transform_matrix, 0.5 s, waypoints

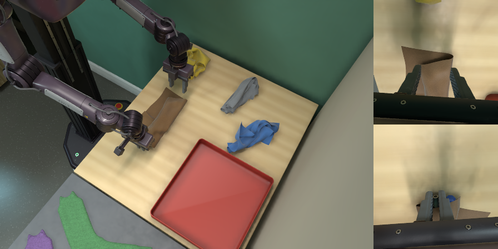R 395 -139 825, 1 9 -100, -100 -5 -1, 9. L 381 134 876, 8 -13 -99, 100 0 8, 50. Base. Camera 799 -510 1957, -24 42 -88, 85 53 2
right matrix: 0.048 -0.999 0.007 0.395 -0.995 -0.048 0.090 -0.139 -0.089 -0.012 -0.996 0.825; gripper: 0.009
left matrix: 0.011 0.997 0.081 0.381 0.991 0.000 -0.133 0.134 -0.133 0.081 -0.988 0.876; gripper: 0.050
base: 0.000 0.000 0.000

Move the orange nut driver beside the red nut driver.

right matrix: 0.047 -0.999 0.005 0.402 -0.990 -0.046 0.136 -0.138 -0.136 -0.011 -0.991 0.849; gripper: 0.000
